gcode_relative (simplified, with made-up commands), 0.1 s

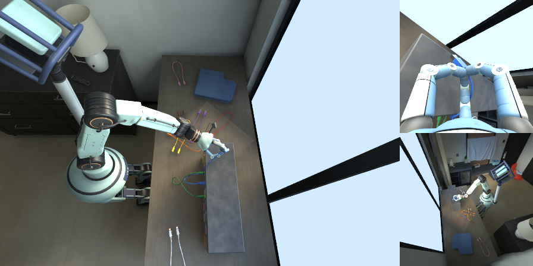R 598 -106 310, 77 -50 -39, -32 -84 44, 1, tips 0 -8 130, 8 2 134, -9 1 134. Base. Camera 369 -411 1208, 13 43 -89, 98 -20 5

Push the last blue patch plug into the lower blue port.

G91 G1 X1.3 Y1.1 Z-9.2 A-1.5 B-0.1 C-0.2 S0.0
